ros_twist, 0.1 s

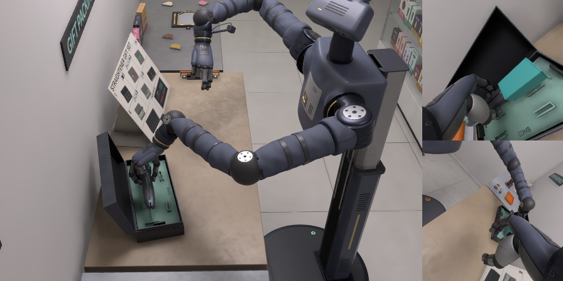R 436 -236 1139, 11 0 -99, 3 100 0, 52, tips 15 13 125, 24 80 125, 7 81 126, -10 40 66, -21 40 59. L 668 81 988, -1 24 -97, -100 -8 -1, 25, tips 14 -27 124, 24 -66 125, 6 -67 125, -10 -43 56, -22 -41 51. Base. Camera 624 1247 2112, -11 -76 -64, -99 14 1

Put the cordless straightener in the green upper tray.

right_twist: {linear: {x: -0.032, y: -0.141, z: 0.045}, angular: {x: 0.05, y: 0.18, z: -1.13}}
right_gripper: {position: 0.053}
right_thumb: {thumb_x: 0.000, thumb_y: 0.000, thumb_z: 0.000}
right_index: {index_x: 0.000, index_y: 0.000, index_z: 0.000}
right_middle: {middle_x: 0.000, middle_y: 0.000, middle_z: 0.000}
right_ring: {ring_x: 0.000, ring_y: 0.000, ring_z: 0.000}
right_little: {little_x: 0.000, little_y: 0.000, little_z: 0.000}
left_twist: {linear: {x: 0.014, y: -0.007, z: -0.058}, angular: {x: 0.00, y: 0.00, z: 0.00}}
left_gripper: {position: 0.010}
left_thumb: {thumb_x: 0.000, thumb_y: 0.000, thumb_z: 0.000}
left_index: {index_x: 0.000, index_y: 0.000, index_z: 0.000}
left_middle: {middle_x: 0.000, middle_y: 0.000, middle_z: 0.000}
left_ring: {ring_x: 0.000, ring_y: 0.000, ring_z: 0.000}
left_little: {little_x: 0.000, little_y: 0.000, little_z: 0.000}
cmd_vel: {linear: {x: 0.000, y: 0.000}, angular: {z: 0.00}}
